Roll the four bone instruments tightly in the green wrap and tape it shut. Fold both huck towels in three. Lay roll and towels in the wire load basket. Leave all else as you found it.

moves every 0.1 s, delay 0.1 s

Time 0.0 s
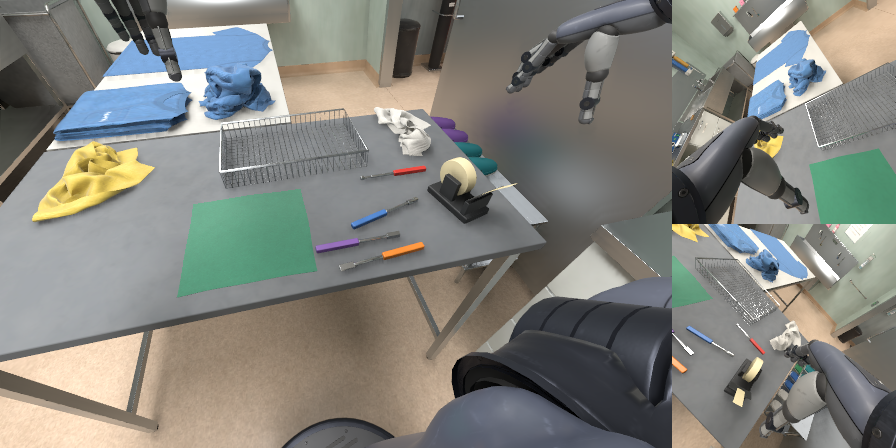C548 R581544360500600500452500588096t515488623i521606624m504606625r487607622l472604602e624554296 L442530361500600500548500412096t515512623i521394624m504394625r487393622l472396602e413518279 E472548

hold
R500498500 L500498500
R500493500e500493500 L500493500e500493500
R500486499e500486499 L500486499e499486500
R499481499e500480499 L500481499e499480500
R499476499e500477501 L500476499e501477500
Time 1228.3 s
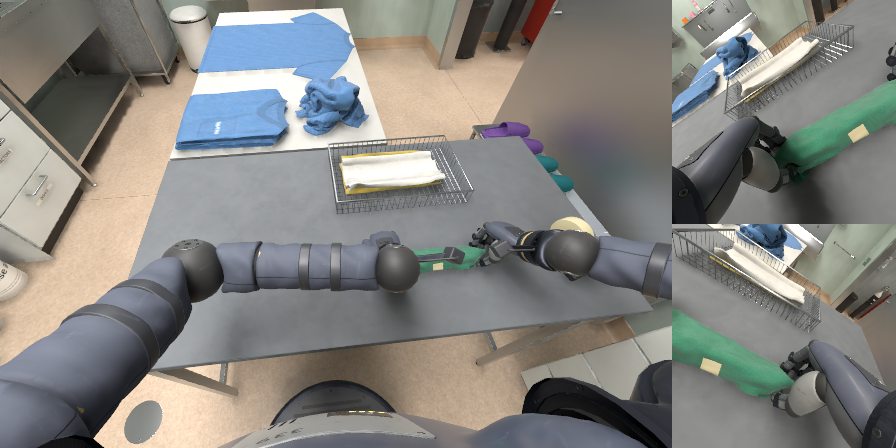C554 R584644337486599500496499600019t515529624i521559626m504566625r488562621l472570610e637553261 L531644330514599501510500401018t515470625i521438625m504436625r487440622l472437609e446595302 E494554

Rt500504500i500493500m500496501r500496500l500494500 Lt500495500i500505500m500504500r500505500l501505500
Rt500504500i500493499m500496500r500496500l501494499 Lt500495500i500506500m500505500r500505500l500505500
R500502499t500505500i500492498m500495500r500495500l501493499 Lt500495500i500506500m500505500r500505500l500505500
Rt500505500i500493498m500495500r500495500l500494500 Lt500495500i499506500m500505500r500505500l500505500
Rt500505500r500495500 Lt500494500i499507499m500505500r500505500l500505500
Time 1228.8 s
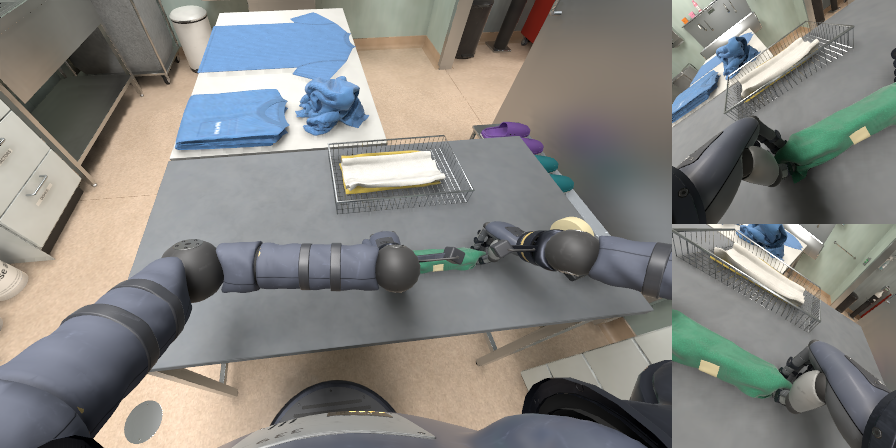C554 R584644337486599500496499600006t515534625i522550625m504559625r488555622l473560609e637553261 L531643331514599501510500401004t515463625i522445626m504443625r487448622l472444609e446595302 E494554

Rt500506499m500496500r500495500l500496500 Lt500493499i500508498m500505500r500505500l500505500
Rt500507499i499497499m500496500r500495500l500494500 L500500500t500492499m500505500l500504500
Rt500507499m500496500r500496500 Lt500496499i500505499m500505500
Rt500504500m500496501l500495500 Li499503499m500506499
Rt501502499i499498499m500496500l501496500 Lt500493498i499504499m500502499
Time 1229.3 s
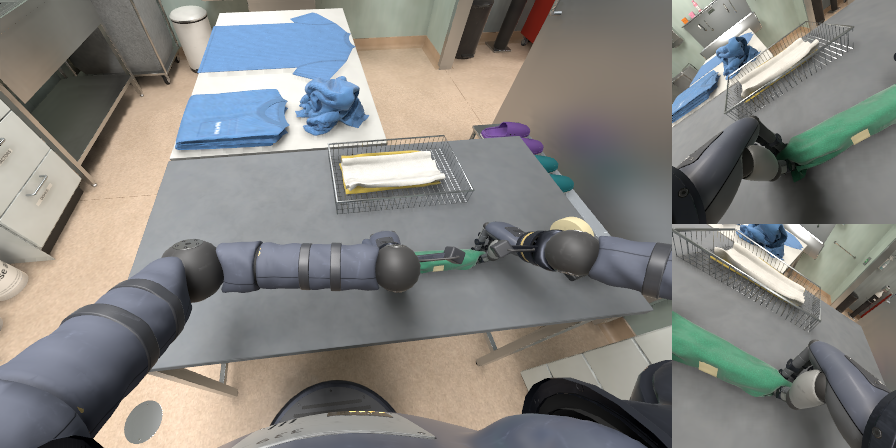C554 R584644337486599500496499600000t514537625i521550626m504552625r488548622l472553609e637553261 L531643331514599501510500401000t515463626i522448626m504448626r487453622l472450609e446595302 E494554

Rm500496500 Lt501487496i499506498m500502498
Rt501504499 Lt501482494i499508497m500503498
Rt501509498i500495499m500501500 L500500500
Rt502513497i500493498m500501500
Rt502514496i499492497 Lt501484495
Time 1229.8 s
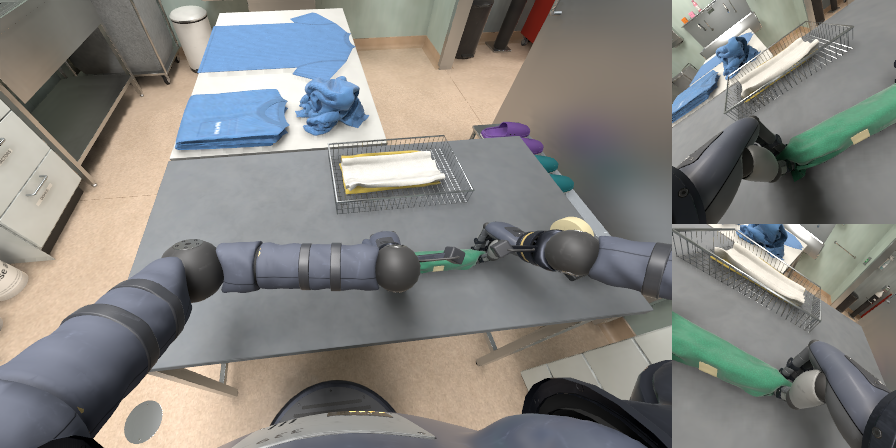C554 R584644336486599500496499600000t514538625i521551626m504548624r488547622l473549609e637553261 L531643330514599501510500401000t515462625i522448626m504449626r487453622l472451609e446595302 E494554

hold
Rt502513496m500499500 L500501500t501487496i499508497m501503498
R500502500i499491497
hold
Lm500503499
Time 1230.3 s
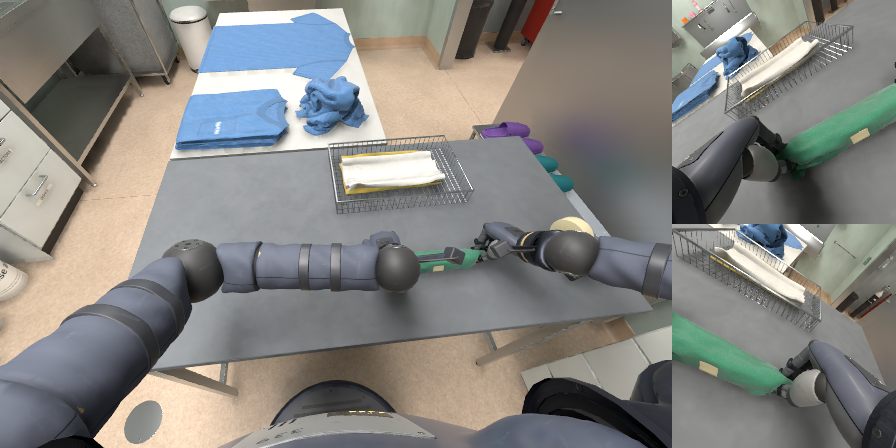C554 R584644336486599500496499600000t514539625i521552626m504549624r488547622l473549609e637553262 L531643330514599501510500401000t515461626i522447626m504448625r487453622l472451609e446595302 E494554

R500501500t502513496 L500501501
hold
Lt501486496
R500502500 Lt501485495i498509497m500504498
hold
Lt501485495
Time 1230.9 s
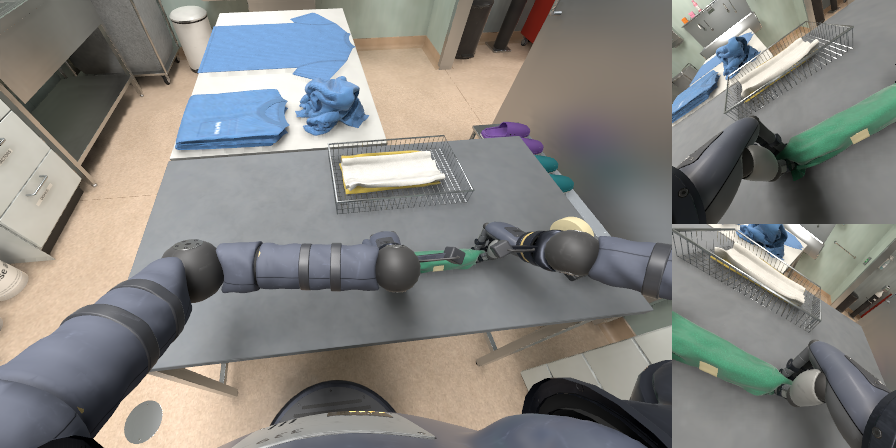C554 R584644337486599500496499600000t514539625i521552626m504549624r488547622l473549609e637553262 L531643330514599501510500401000t515461626i521447626m503448625r487453622l472451609e446595302 E494554

L500500500
hold
R500501500
L500501501t501489497i500507498m501503499
Lt501490497m501502499
hold
R500502500 L500501500t501489497
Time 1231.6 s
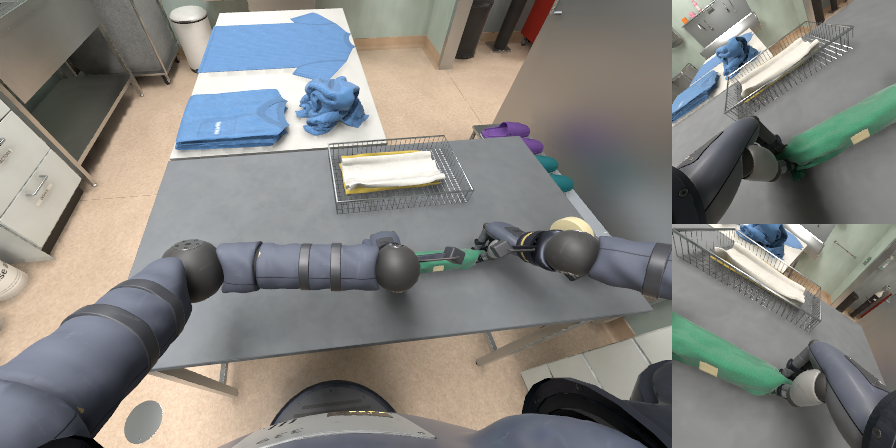C554 R584644336486599500496499600000t514539625i521552626m504548624r488547622l473549609e637553261 L531643330514599501510500401000t515462626i522448626m504448625r487453622l472451609e446595302 E494554

hold
Lt501488497
Lt501487496i499507497m500503499
Lt501486496i499508497
Lt501485495
L500502500t501484494i499509497m500504498
R500501500
L500501500t501484495
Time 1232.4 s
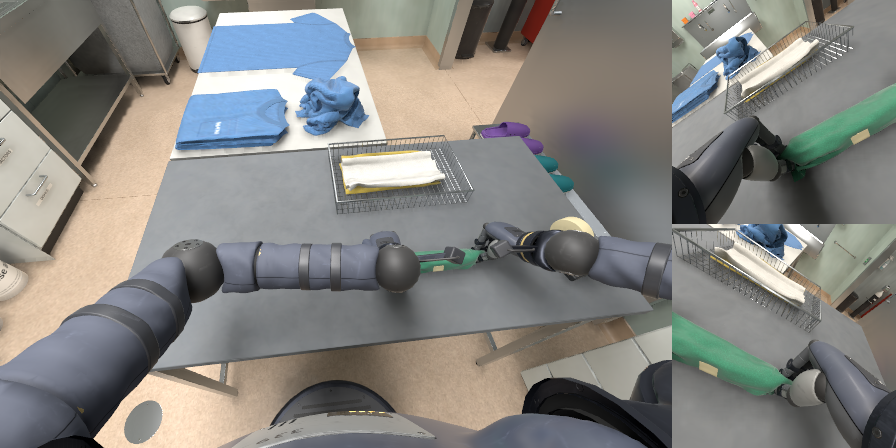C554 R584644336486599500496499600000t514539625i521552626m504548624r488547622l473549609e637553261 L531643331514599501510500401000t515462626i522448626m504449625r487453622l472451609e446595302 E494554

hold
R500502500
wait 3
R500501500
hold
hold
Rt502516494i499489496m500499499 Lt502481493i499510496
Rt503525490i498484494m500496498 Lt503472489i498515494m501506497
Rt504530486i498481492m500495497 Lt504467485i497518492m501508496
Rt505530486 Lt504467485i497519492
hold
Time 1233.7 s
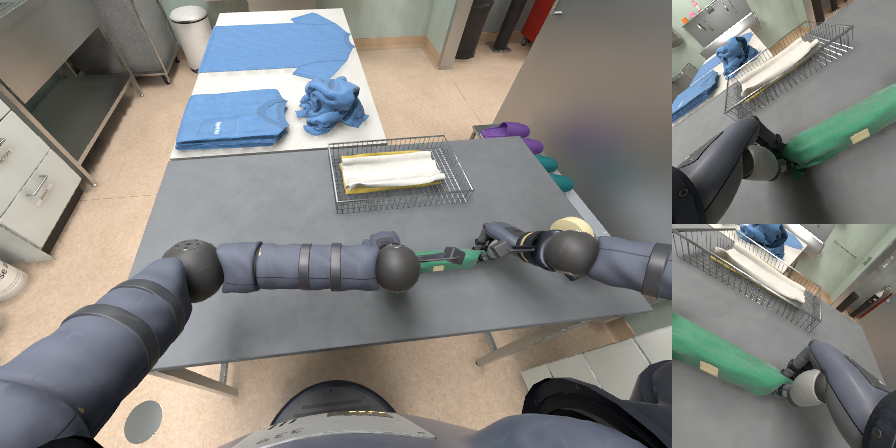C554 R584644336486599500496499600000t513541624i520552626m504547623r488547622l473549609e637553261 L531643330514599501510500401000t515459625i524447626m503449625r487453622l472451609e446595302 E494554

hold
hold
hold
hold
hold
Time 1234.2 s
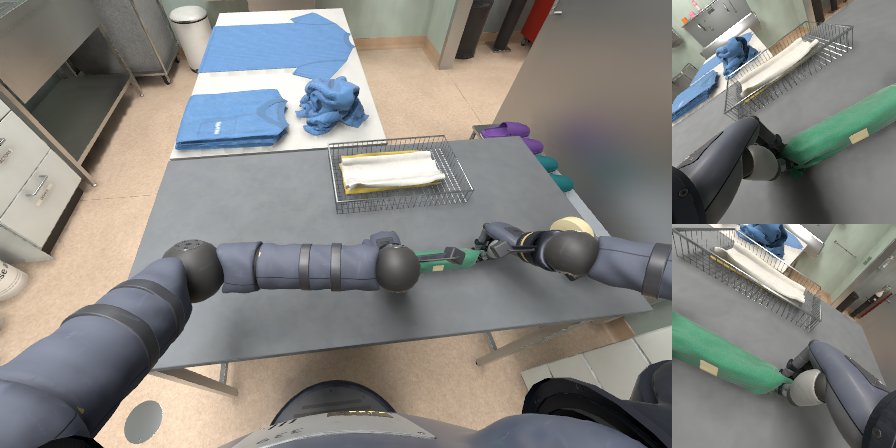C554 R584644336486599500496499600000t513542624i521552626m504547623r488547622l473549609e637553261 L531643330514599501510500401000t514459625i522447627m503449625r487453622l472451609e446595302 E494554

R501499501 L499499500
R500496501 L499496500
R500493501500499500500t505526489i499482493 L500493501t504471488i497518493
R500491501t504517493i499486495m501500500 L500491501t503480493i498514495m501505498
R499490501t504514495i500488496 L500490501501501499500t502484494i498512495
R499490501 L499491501i497512496m501505498
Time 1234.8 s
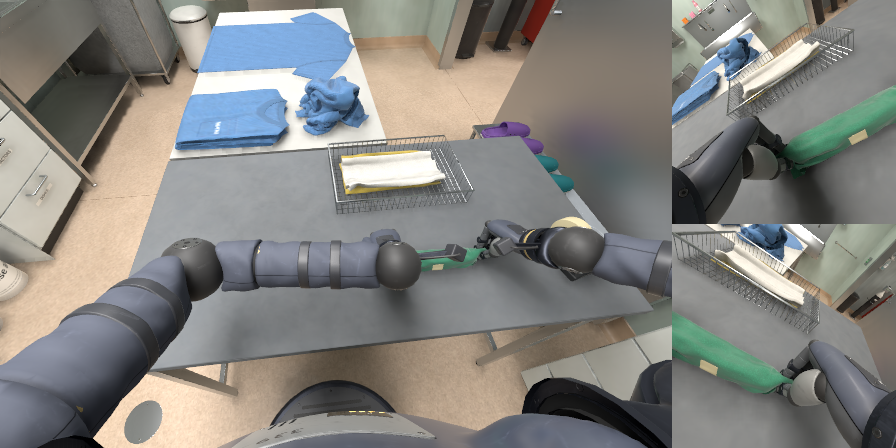C554 R584641337486599500495500600000t512542624i520553626m504548624r488547622l473549609e637551260 L531640330514599501510500400000t515459625i523447627m503449626r487453622l472451609e445594302 E494554

R500490502m500499500 L499491502t502483494
R499491502 L499491503
R499491502 L500491502
R499491503 L500491502t503480493i499514495m501506497
R499491503t504517494i499487495m500498499 L500490502t503477491i499516494
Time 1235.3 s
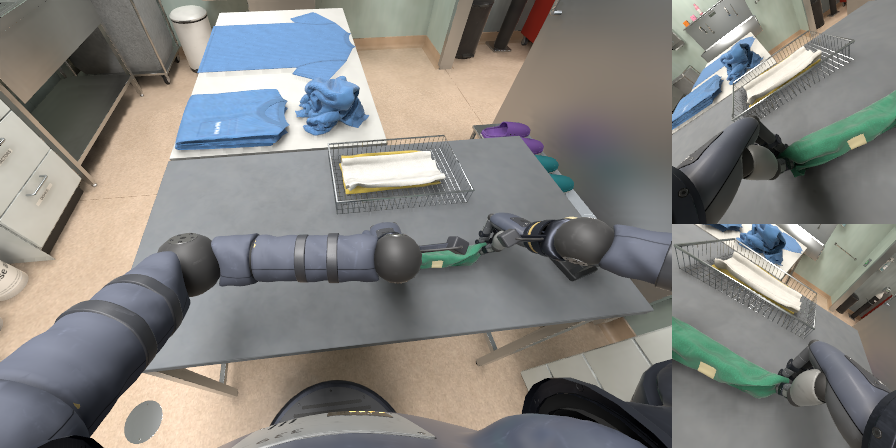C554 R584636338486599500495500600000t513542624i521552626m504548624r488547622l473549609e637550259 L531636332514599502509500400000t514459625i521446627m503448626r487453622l472451609e445592303 E494554

R499491503t504520492i499485494 L499491503t503474489i498517493m501507496
R500492502t505522490i499484493m500497498 L499492503t503472488i497518493m501508496
R500493502t505525489i498483493m500496498 L499493502t504469486i498520492m501509496
R499494502t505528487i497483492m500495497 L499494501t506468485i501522491m502510495
R499495501t505528486 L499495501
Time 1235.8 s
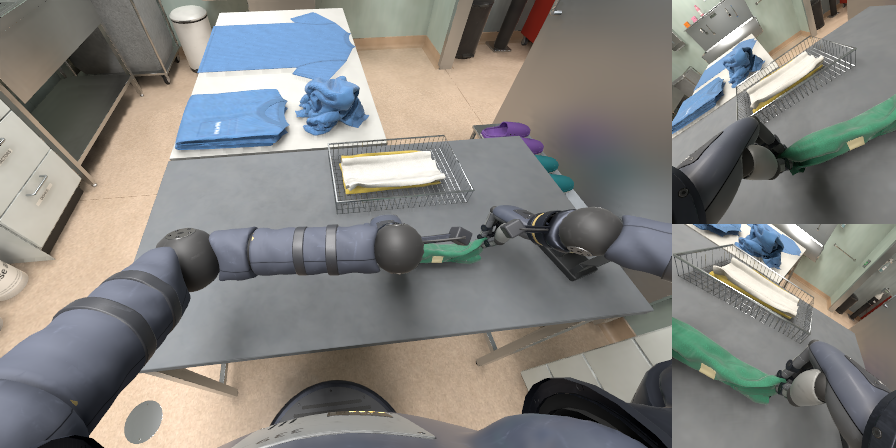C554 R583632339486599500495500600000t513543624i525548625m504548624r488547622l473549609e637550258 L531632333515599502509501400000t512459625i517446626m503448626r487453622l472451609e445591304 E494554

R500497501 Lt506468485
Rt507526487i497482492
hold
Li498521491
Rm502493497
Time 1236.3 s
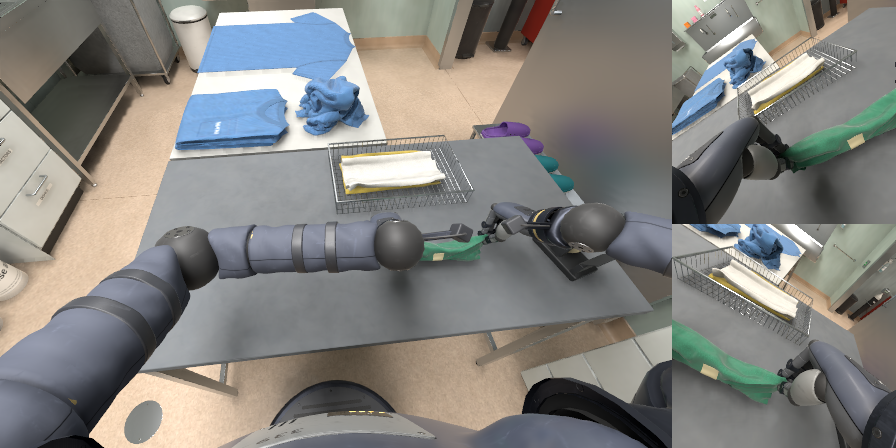C554 R583631340486599500495500600000t512544623i522550626m503549624r488547622l473549609e637549258 L530631333514599502509501400000t514459625i521446627m504448627r487453622l472451609e445591305 E494554

hold
hold
hold
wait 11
R499501498499501501500 L500501499500500501500e501497502
R499503497 L500504498499499501500
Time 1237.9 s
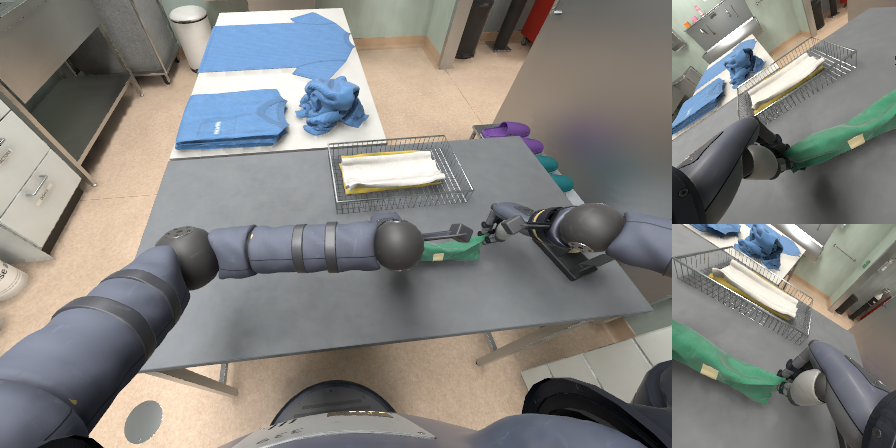C554 R583631339486599500495500600000t512544623i522550626m504550625r488547622l473549609e637550258 L530631333514599502509500400000t514459625i523447626m504448626r487453622l472451609e445590305 E494554

R500506497 L501506497
R500508497 L501508497
R500509496 L500509497
R500510496 L500509497
R500510497 L500509497
